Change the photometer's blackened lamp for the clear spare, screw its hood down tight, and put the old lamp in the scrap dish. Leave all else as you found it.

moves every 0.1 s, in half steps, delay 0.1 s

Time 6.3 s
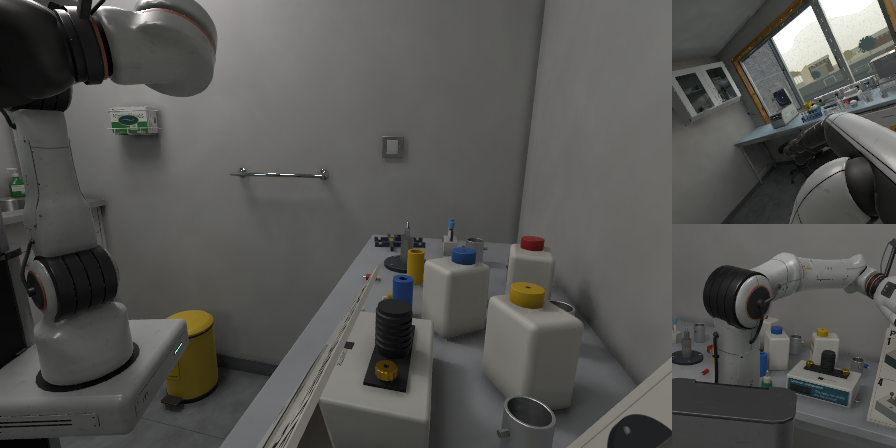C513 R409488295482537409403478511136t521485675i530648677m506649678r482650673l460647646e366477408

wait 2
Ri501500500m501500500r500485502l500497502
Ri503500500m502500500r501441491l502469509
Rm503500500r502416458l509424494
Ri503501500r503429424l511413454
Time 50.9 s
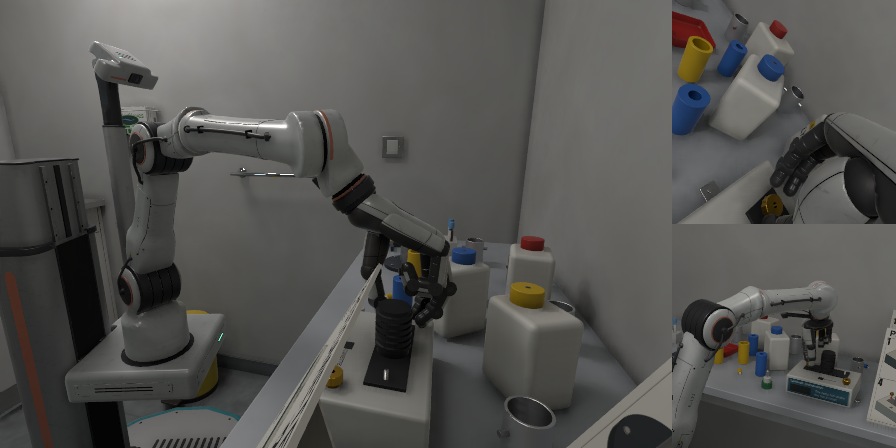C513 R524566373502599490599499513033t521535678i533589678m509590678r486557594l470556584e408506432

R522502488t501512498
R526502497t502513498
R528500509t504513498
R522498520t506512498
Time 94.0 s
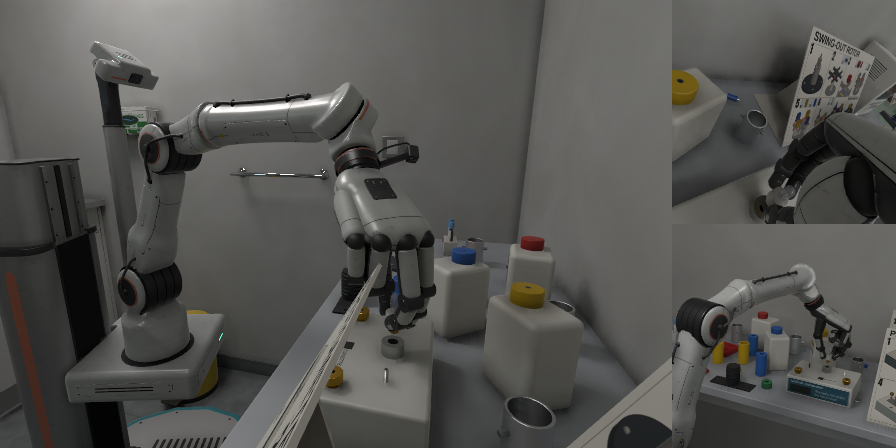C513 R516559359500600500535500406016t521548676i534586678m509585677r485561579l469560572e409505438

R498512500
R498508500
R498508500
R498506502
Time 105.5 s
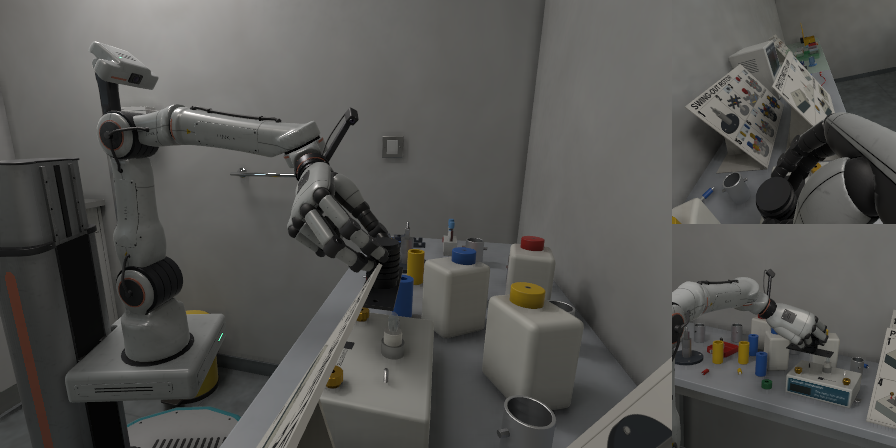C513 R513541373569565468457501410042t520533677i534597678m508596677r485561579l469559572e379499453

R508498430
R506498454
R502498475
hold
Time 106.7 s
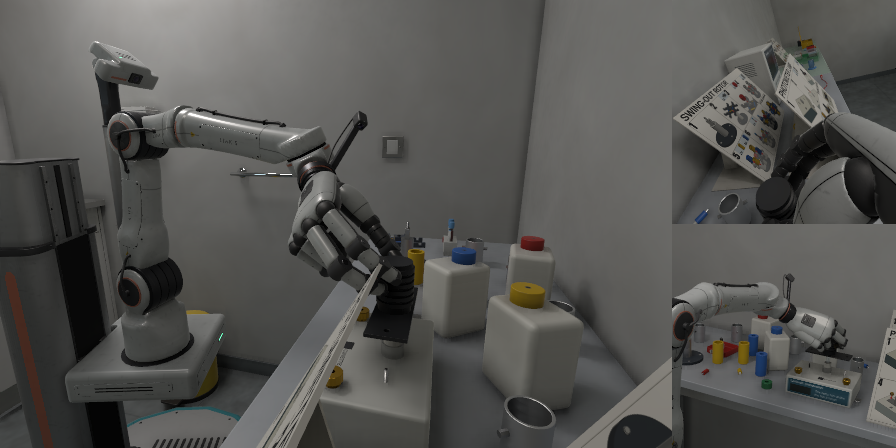C513 R514544360569564465454500411042t521533677i534596678m508596677r485561579l469559572e387499451

R498534502
R498532502
R498524500
R498516500
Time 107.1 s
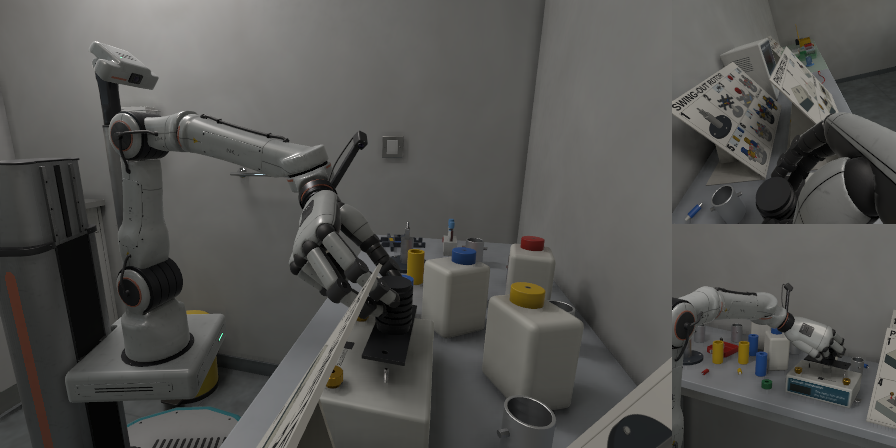C513 R514552360568564464454500411042t521533677i534596678m508596677r485561579l469559572e388499450

R498510500
R500506502
R500502502
R498500502
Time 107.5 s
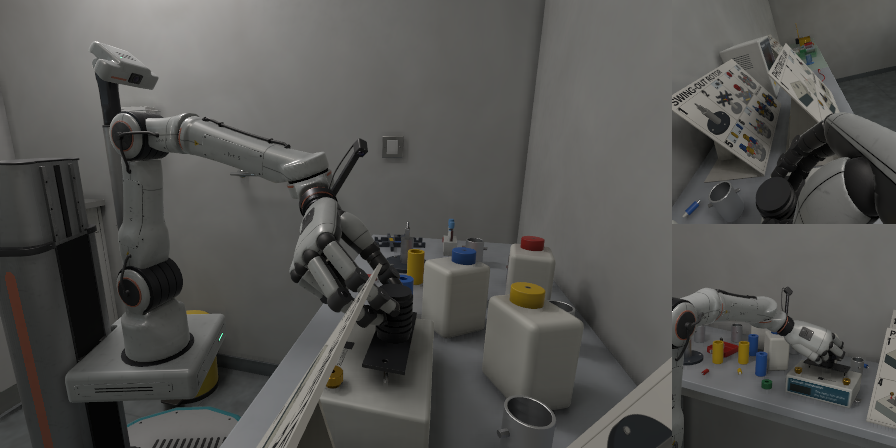C513 R515554360568564464454500411042t521533677i534596678m508596677r485561579l469559572e388499450

R496500503
R494498501
R496498499
hold
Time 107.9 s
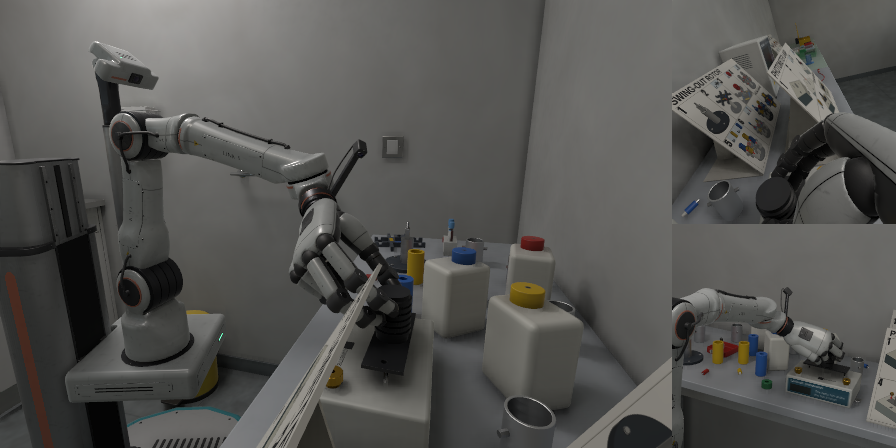C513 R514554360568564464454500411042t521533677i534596678m508596677r485561579l469559572e388499450

R498500498
R500500498
hold
R502498500
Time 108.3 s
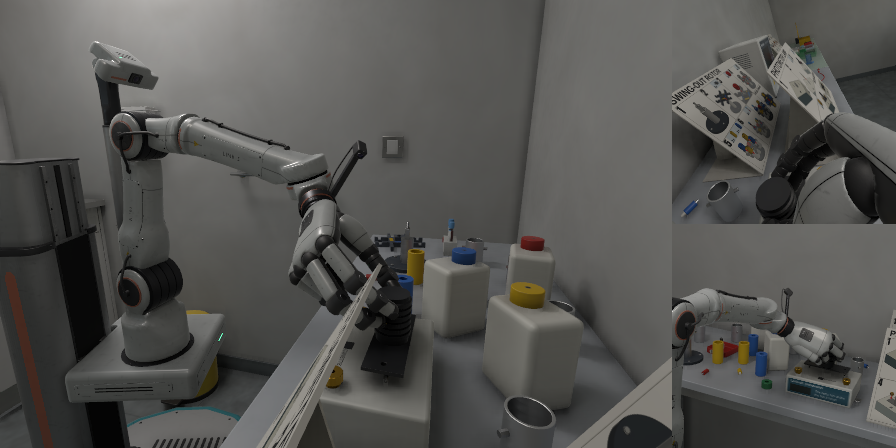C513 R514555360568564464454500411042t521533677i534596678m508596677r485561579l469559572e388499450

R500498502
R501500504
hold
R496500503
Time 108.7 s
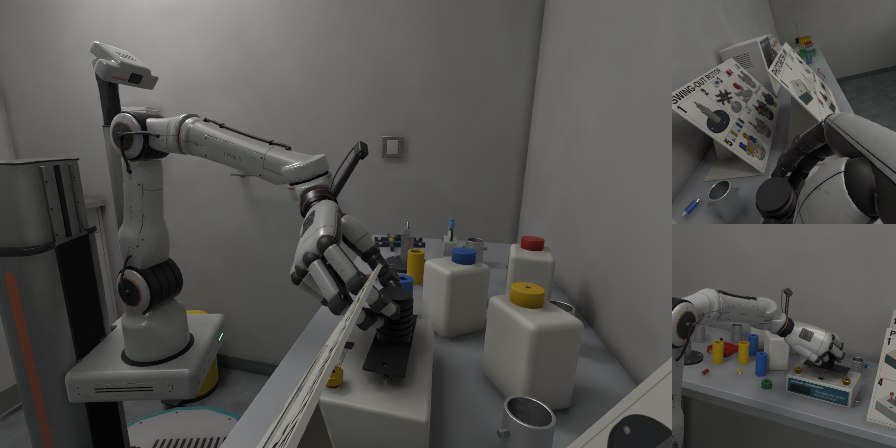C513 R515555360568564464454500411042t521533677i534596678m508596677r485561579l469559572e389499450

hold
R496500501
R498502498
R498504498
R500506498
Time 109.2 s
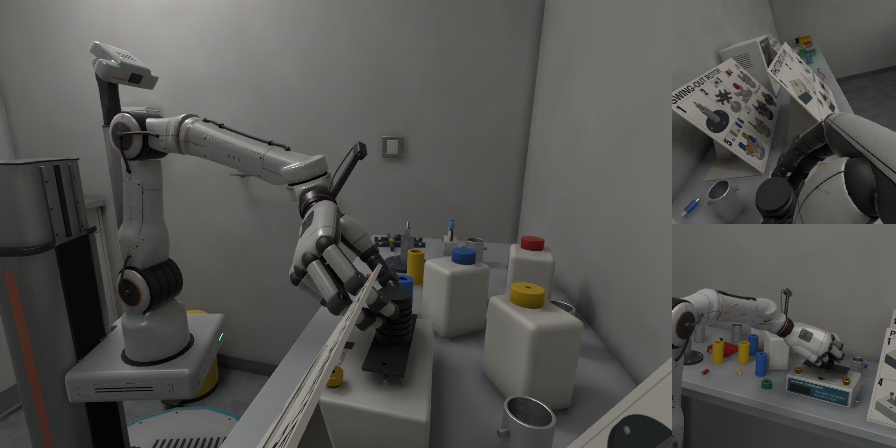C513 R514555360568564464454500411042t521533677i534596678m508596677r485561579l469559572e388499450

R500508498
hold
R498508500
hold
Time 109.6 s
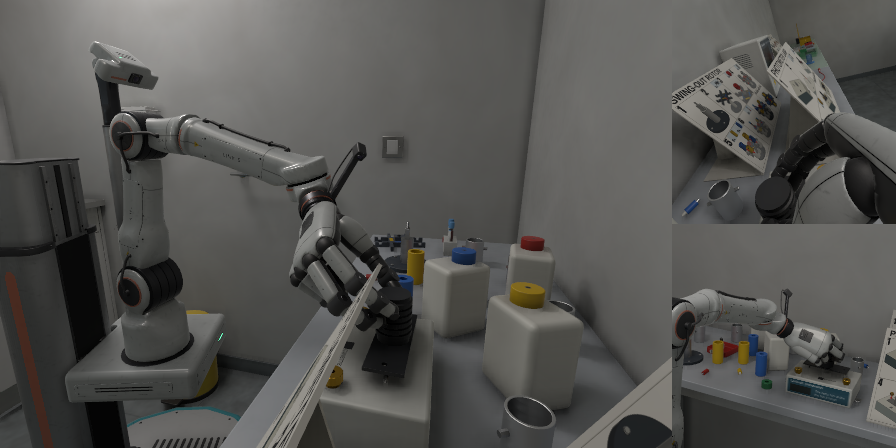C513 R514555360569564464454500411042t522532677i534596678m508596677r485561579l469559572e388499450

hold
R500502498t501527493m500490497
R500496498
R500490500
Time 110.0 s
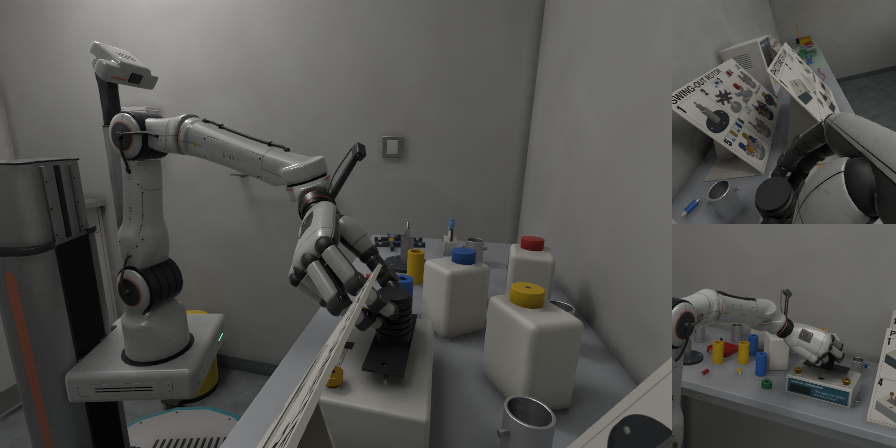C513 R514555360568564464454500411042t521533677i534596678m508596677r485561579l469559572e388499450

R500482500
R500478500
R498484500
hold
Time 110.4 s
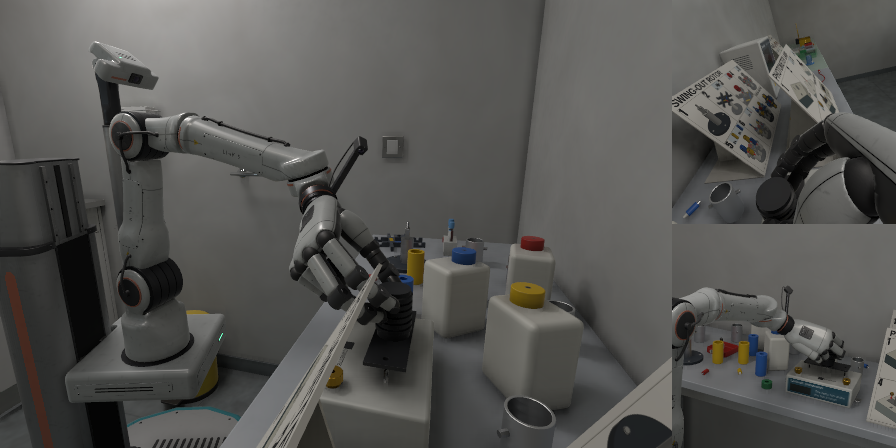C513 R514552360568564464454500411042t520533677i534596678m509596678r485561579l469559572e388499450

R498494500
hold
hold
hold
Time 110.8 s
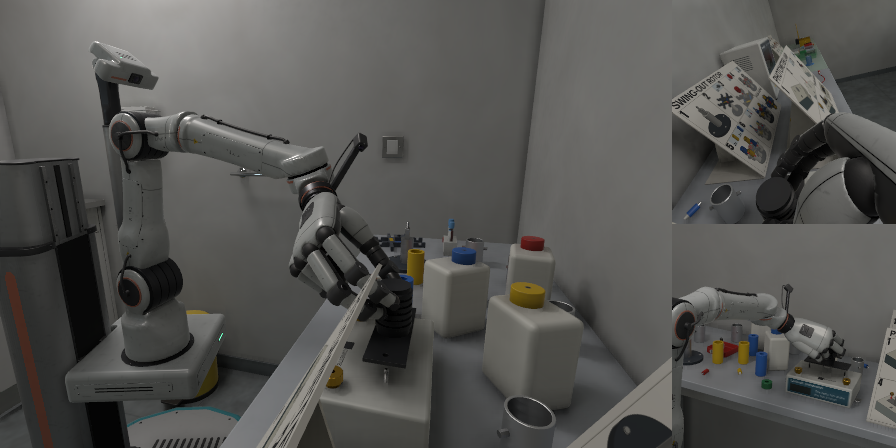C513 R514552360568564464454500411042t520533677i534596678m509596678r485561579l469559572e388499450

hold
hold
R498498502
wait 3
R498504498
R499512496502498502500t504526494
R500512498
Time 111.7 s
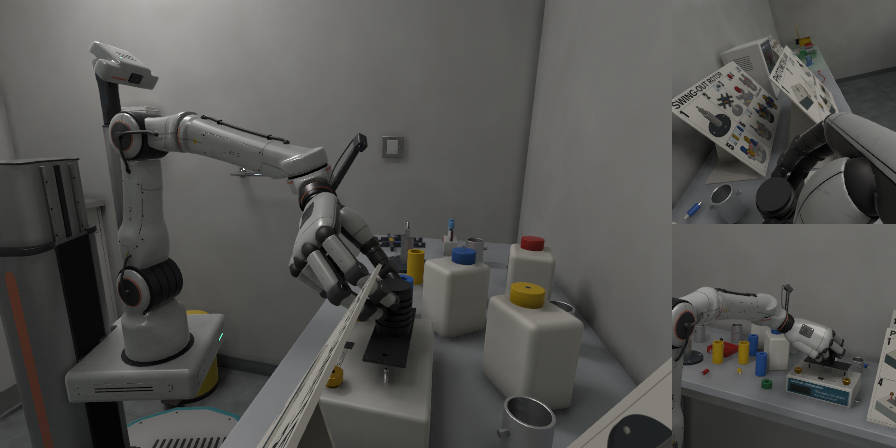C513 R514553360568564465454500411042t520533677i534596678m509596678r485561579l469559572e388499450

R500506500502500500500
R498502502
R498500502
R496498503
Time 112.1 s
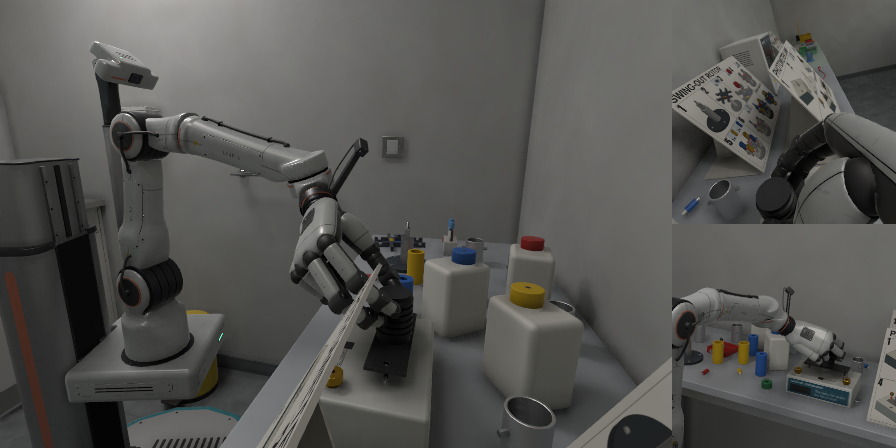C513 R515555360568565466454501411042t520533677i534596678m509596677r485561579l469559572e388499450

R496498501
R496500499
hold
R498500498
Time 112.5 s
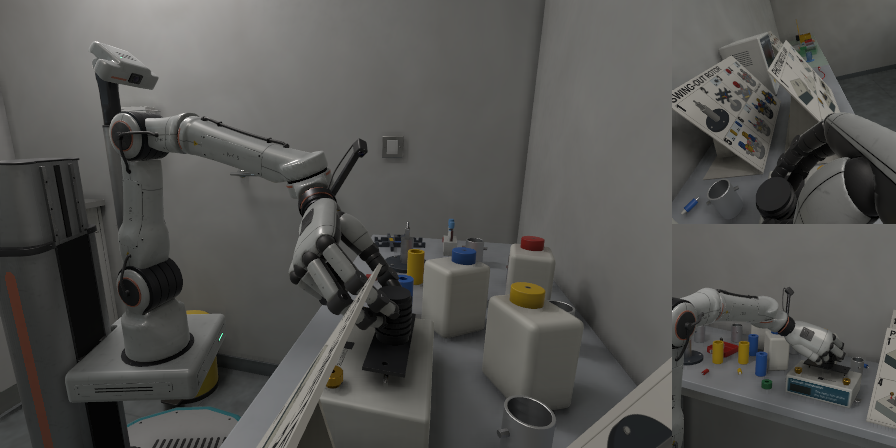C513 R514555360568565466454501411042t520533677i534596678m509596677r485561579l469559572e388499450

R499498496
R500500498
R500500500
R500500502
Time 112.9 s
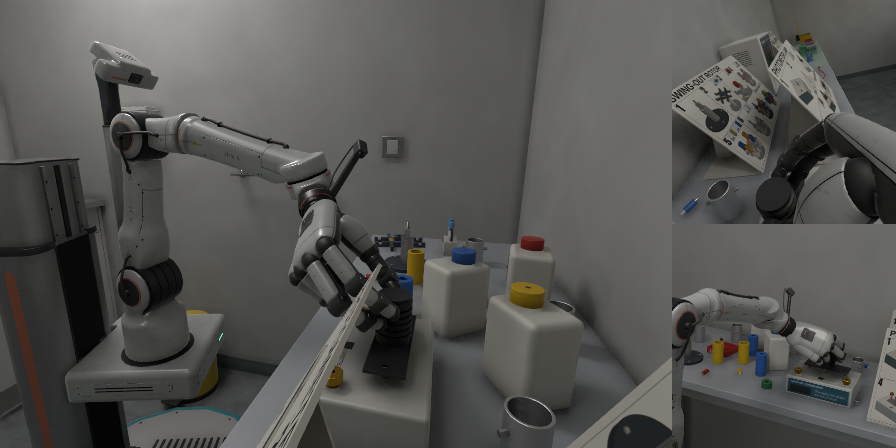C513 R514555359568565466454501411042t520533677i534596678m509596677r485561579l469559572e388499450

R501498504
R499498504
hold
R496500503
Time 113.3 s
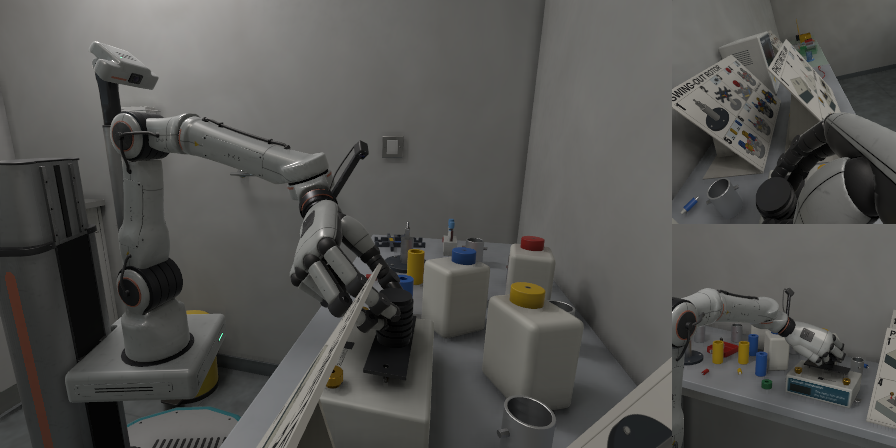C513 R514555360568565466454501411042t520533677i534596678m509596677r485561579l469559572e388499450

R496500501
R498500500
R498502498
R498504498
